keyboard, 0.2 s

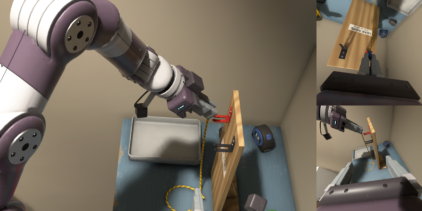R 155 719 362, 5 50 87, 99 6 -10, 94. L 144 727 588, 71 70 8, -11 0 99, 9. Camera 1058, 3 77 63, 100 -4 0

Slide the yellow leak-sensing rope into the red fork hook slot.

L> d8 r1 w1 x9
